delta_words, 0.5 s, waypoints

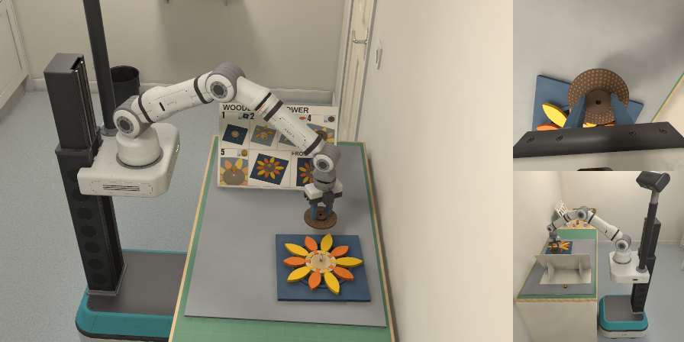R 222 1241 1397, 0 100 1, 93 -1 37, 40. Base. Camera 1339, 1 61 79, 100 -1 0

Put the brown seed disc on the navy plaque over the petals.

R left 7 down 1 near 118 ccw 11 close 7 B500500500
